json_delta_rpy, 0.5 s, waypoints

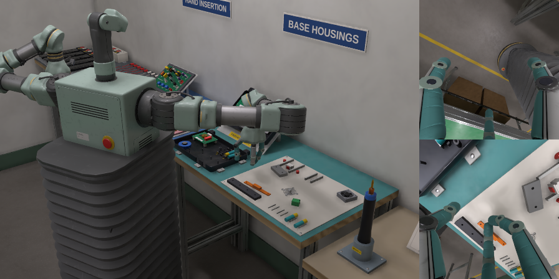R 379 -351 852, 1 0 -100, -4 -100 0, 37, tips 0 -65 146, 8 2 146, -6 2 146. L 219 421 1041, 0 0 -100, 56 -83 0, 142, tips 0 82 147, 71 -41 147, -71 -41 147. Base. Camera -1076 -987 1711, 78 44 -44, 48 -88 -2

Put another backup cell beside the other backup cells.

{"right": {"position": {"x": -87.6, "y": -87.0, "z": -0.1}, "rotation": {"roll": 0.7, "pitch": -0.8, "yaw": -49.2}, "grip": 0.25, "thumb": {"thumb_x": 0.0, "thumb_y": -0.2, "thumb_z": 0.0}, "index": {"index_x": -1.6, "index_y": 0.1, "index_z": -0.2}, "middle": {"middle_x": 1.4, "middle_y": -0.4, "middle_z": -0.7}}, "left": {"position": {"x": -0.1, "y": -0.3, "z": 0.1}}, "base": {"forward": 0.0, "left": -0.1, "turn_left": 0.0}}
